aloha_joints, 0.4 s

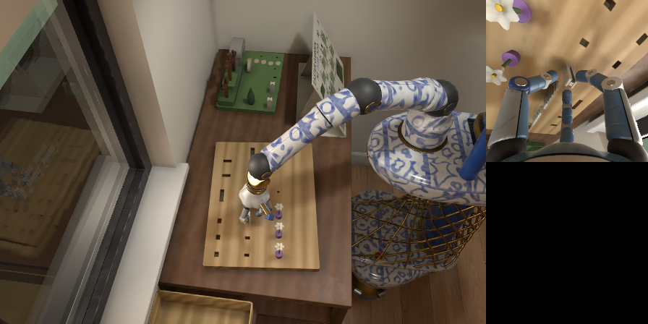R joints -34 58 -3 65 -1 50 27, 602 317 78, 14 1 -99, 99 9 14, 33, tips 0 -25 147, 21 12 147, -21 13 147. Torso joints 548. Base. Camera 485 1036 1299, 11 -60 -79, -99 -13 -4
[-0.585, 1.021, -0.057, 1.131, -0.018, 0.868, 0.474, 0.23, 0.000, -0.025, 0.147, 0.021, 0.012, 0.147, -0.021, 0.013, 0.147, 0.548, 0.000, 0.000, 0.000]

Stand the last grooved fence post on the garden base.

[-0.585, 1.046, -0.057, 1.137, -0.018, 0.835, 0.476, 0.24, 0.000, -0.025, 0.147, 0.021, 0.013, 0.147, -0.021, 0.013, 0.147, 0.548, 0.000, 0.000, 0.000]
